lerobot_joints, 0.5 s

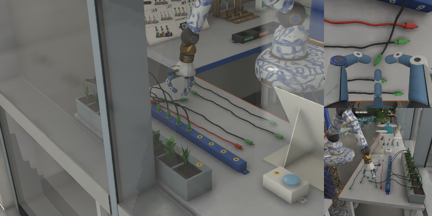R joints 34 42 8 114 -16 15 98, 474 -208 40, 16 -7 -98, -36 -93 0, 35, tips 0 -26 132, 22 13 133, -22 13 133. Torso joints 576. Base. Camera 1644 1354 1013, -50 -73 -47, -81 59 -5
{"j1.pos": 33.8, "j2.pos": 41.6, "j3.pos": 8.1, "j4.pos": 113.7, "j5.pos": -16.4, "j6.pos": 15.5, "j7.pos": 98.5, "grip.pos": 25, "thumb_x.pos": 0.0, "thumb_y.pos": -25.8, "thumb_z.pos": 132.4, "index_x.pos": 22.2, "index_y.pos": 12.9, "index_z.pos": 132.5, "middle_x.pos": -21.9, "middle_y.pos": 12.5, "middle_z.pos": 132.7, "t1.pos": 576.3, "forward.pos": 0.0, "left.pos": 0.0, "turn_left.pos": 0.0}

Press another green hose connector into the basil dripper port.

{"j1.pos": 34.5, "j2.pos": 47.8, "j3.pos": 7.1, "j4.pos": 109.0, "j5.pos": -16.5, "j6.pos": 14.0, "j7.pos": 97.2, "grip.pos": 16, "thumb_x.pos": 0.0, "thumb_y.pos": -20.6, "thumb_z.pos": 131.3, "index_x.pos": 17.1, "index_y.pos": 9.6, "index_z.pos": 130.9, "middle_x.pos": -16.8, "middle_y.pos": 10.0, "middle_z.pos": 130.7, "t1.pos": 576.3, "forward.pos": -0.2, "left.pos": 0.1, "turn_left.pos": 0.0}
